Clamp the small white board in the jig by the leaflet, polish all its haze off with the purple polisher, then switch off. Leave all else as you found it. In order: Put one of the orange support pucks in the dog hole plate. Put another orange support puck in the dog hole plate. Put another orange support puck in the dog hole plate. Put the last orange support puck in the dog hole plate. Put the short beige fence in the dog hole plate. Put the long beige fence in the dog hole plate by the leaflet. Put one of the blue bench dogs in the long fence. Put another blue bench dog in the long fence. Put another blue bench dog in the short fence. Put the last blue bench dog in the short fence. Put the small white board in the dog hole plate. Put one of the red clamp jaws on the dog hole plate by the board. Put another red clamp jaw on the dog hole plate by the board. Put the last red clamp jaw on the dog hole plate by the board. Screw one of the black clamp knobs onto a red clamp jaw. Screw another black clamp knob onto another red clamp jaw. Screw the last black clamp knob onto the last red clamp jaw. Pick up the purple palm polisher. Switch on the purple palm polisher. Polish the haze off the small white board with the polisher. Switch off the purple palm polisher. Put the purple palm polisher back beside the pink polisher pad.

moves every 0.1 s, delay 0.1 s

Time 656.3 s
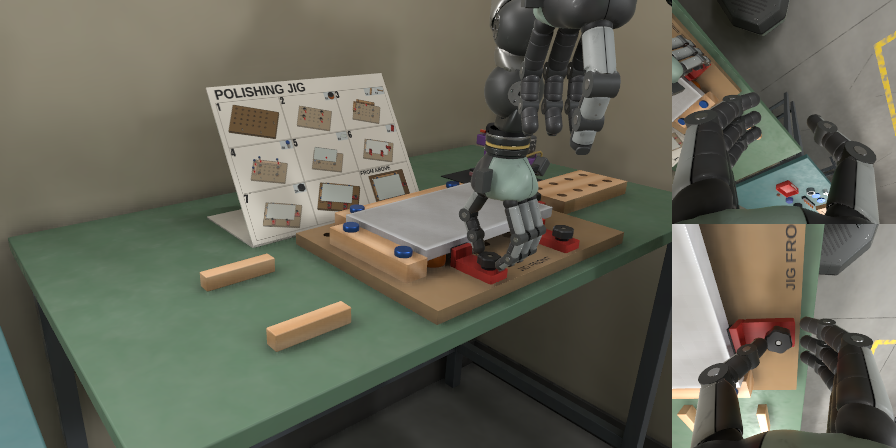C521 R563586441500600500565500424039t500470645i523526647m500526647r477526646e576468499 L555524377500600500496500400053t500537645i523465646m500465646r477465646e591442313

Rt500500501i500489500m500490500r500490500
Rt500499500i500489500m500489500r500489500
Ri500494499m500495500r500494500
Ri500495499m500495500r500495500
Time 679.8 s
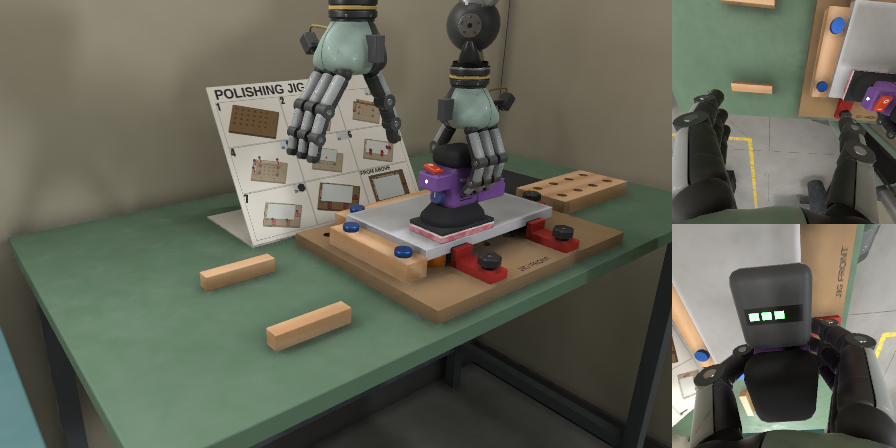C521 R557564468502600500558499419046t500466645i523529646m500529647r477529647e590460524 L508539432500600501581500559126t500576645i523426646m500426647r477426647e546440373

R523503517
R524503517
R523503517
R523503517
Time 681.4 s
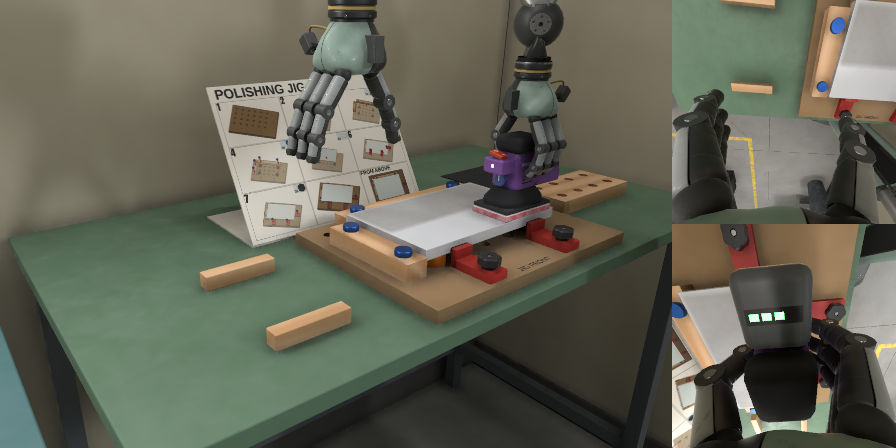C521 R587564490502600500559499419046t500466645i523529646m500529647r477529647e605459553 L508539432500600501581500559126t500576645i523426646m500426647r477426647e546440373

R508502506
hold
hold
hold
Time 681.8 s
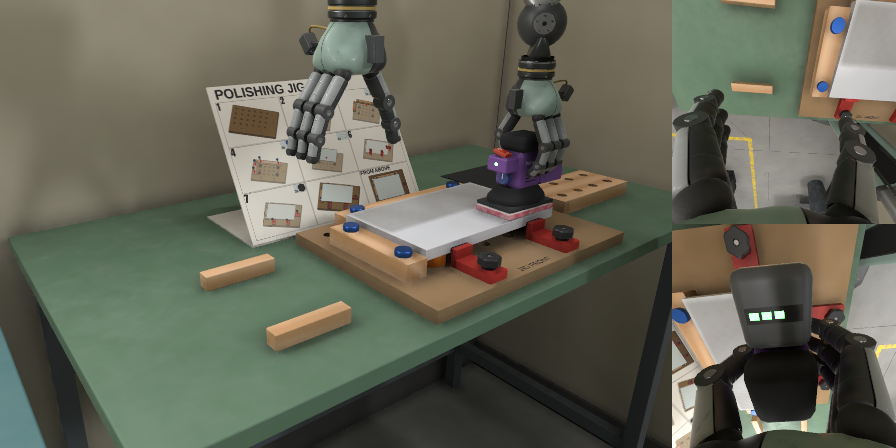C521 R588564491502600500559499419046t500466645i523529646m500529647r477529647e606459554 L508539432500600501581500559126t500576645i523426646m500426647r477426647e546440373

R505503503
R506503504
R507503505
R505503506
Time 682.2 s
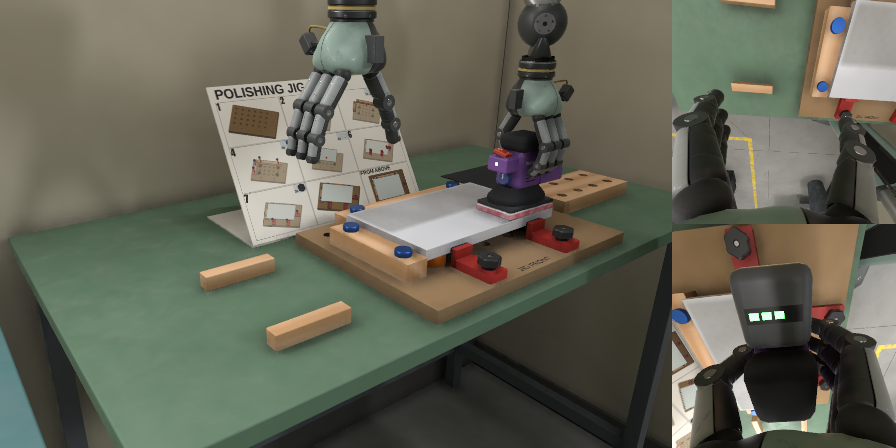C521 R589564491502600500559499419046t500466645i523529646m500529647r477529647e607459554 L508539432500600501581500559126t500576645i523426646m500426647r477426647e546440373

R502502507501499500500
R500503509
R497503511
R494503514501500501500
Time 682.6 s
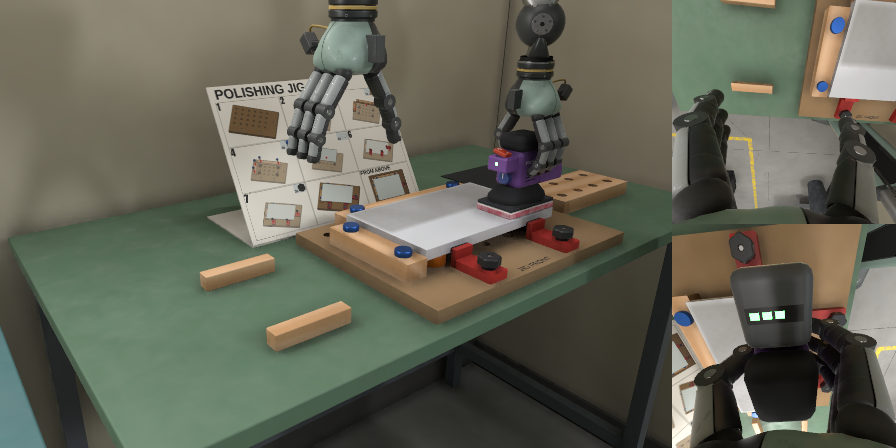C521 R588564493503600500559498419046t500466645i523529646m500529647r477529647e608459555 L508539432500600501581500559126t500576645i523426646m500426647r477426647e546440373

R491503516
R490502517
R490503517
R490503516
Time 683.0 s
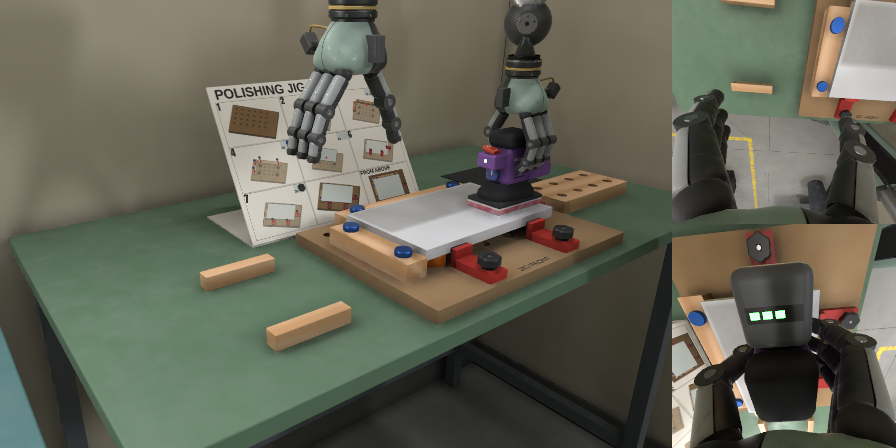C521 R584564499503600500559498419046t500466645i523529646m500529647r477530646e610459558 L508539432500600501581500559126t500576645i523426646m500426647r477426647e546440373

R492502514
R494502512
R496502510
R497503508
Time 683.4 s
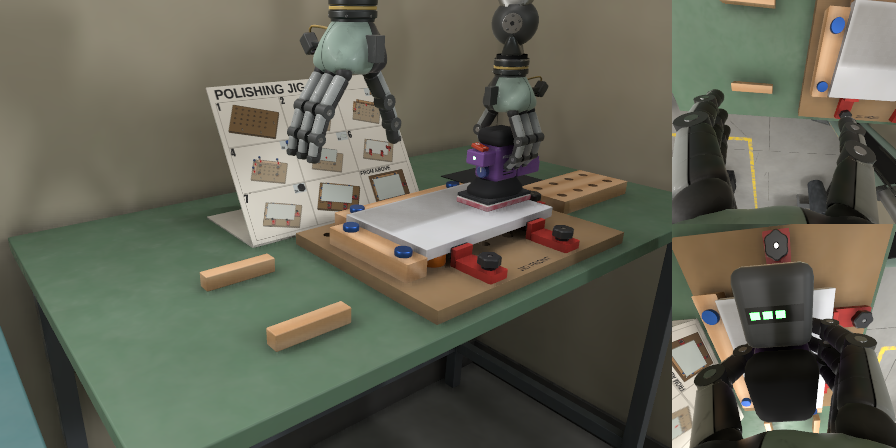C521 R581564503503600500559498419046t500466645i523529646m500529647r477529646e612459560 L508539432500600501581500559126t500576645i523426646m500426647r477426647e546440373

R498503505
R497502501
R494503498
R490503495
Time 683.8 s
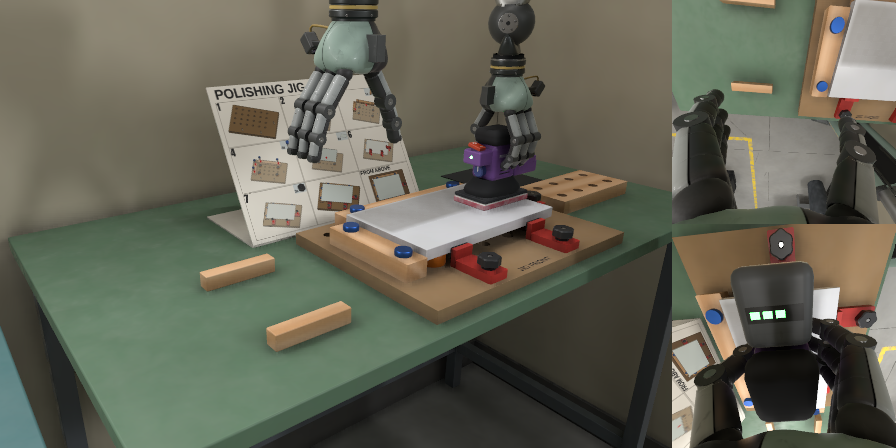C521 R579564503503600500559498419046t500466645i523529646m500529647r477530646e611459559 L508539432500600501581500559126t500576645i523426646m500426647r477426647e546440373

R487502491
R484502487
R482503485
R481503484
